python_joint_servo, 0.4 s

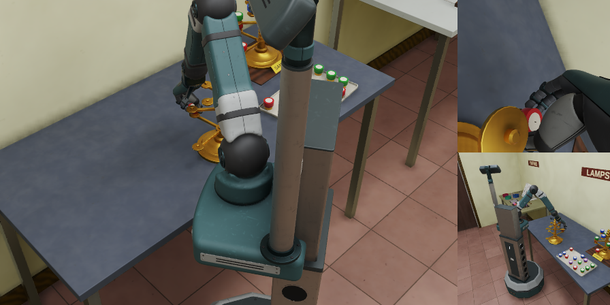R joints 59 34 116 -2 -40, 317 -455 105, -32 -21 -92, 87 -46 -19, 36, tips 15 20 124, 24 72 126, 6 72 126. Torso joints 630. Base. Camera -134 994 1240, 17 -73 -66, -97 -22 0
arm.servo_j([1.037, 0.600, 2.022, -0.031, -0.691])
arm.gripper.move(0.036)
arm.move_thumb(0.015, 0.020, 0.124)
arm.move_index(0.024, 0.072, 0.126)
arm.move_middle(0.006, 0.072, 0.126)
torso.move(0.630)
base.move(0.000, 0.000, 0.000)

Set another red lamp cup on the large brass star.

arm.servo_j([1.028, 0.533, 2.016, 0.043, -0.695])
arm.gripper.move(0.051)
arm.move_thumb(0.015, 0.014, 0.124)
arm.move_index(0.024, 0.080, 0.126)
arm.move_middle(0.007, 0.080, 0.126)
